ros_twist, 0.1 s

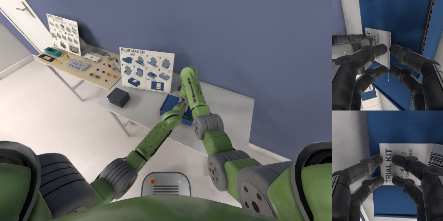R 621 -127 88, 4 -1 -100, -94 34 -4, 11, tips 18 -14 146, 18 13 146, -18 14 146, -18 -13 146. L 535 -97 103, 65 -29 -70, -64 28 -71, 2, tips 18 9 147, 18 -9 146, -18 -8 146, -18 10 146. Base. Head 0 58. Camera 100 0 797, 53 0 -85, 0 -100 0

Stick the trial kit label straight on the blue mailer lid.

right_twist: {linear: {x: 0.000, y: 0.000, z: 0.000}, angular: {x: 0.00, y: 0.00, z: 0.00}}
right_gripper: {position: 0.014}
right_thumb: {thumb_x: 0.000, thumb_y: 0.000, thumb_z: 0.000}
right_index: {index_x: 0.000, index_y: 0.000, index_z: 0.000}
right_middle: {middle_x: 0.000, middle_y: 0.000, middle_z: 0.000}
right_ring: {ring_x: 0.000, ring_y: 0.000, ring_z: 0.000}
left_twist: {linear: {x: -0.006, y: 0.000, z: 0.001}, angular: {x: 0.00, y: 0.00, z: 0.00}}
left_gripper: {position: 0.026}
left_thumb: {thumb_x: 0.000, thumb_y: 0.064, thumb_z: -0.003}
left_index: {index_x: 0.000, index_y: -0.047, index_z: 0.005}
left_middle: {middle_x: 0.000, middle_y: -0.047, middle_z: 0.005}
left_ring: {ring_x: 0.000, ring_y: 0.068, ring_z: 0.002}
cmd_vel: {linear: {x: 0.000, y: 0.000}, angular: {z: 0.00}}
head: {pan: 0.00, tilt: 0.00}
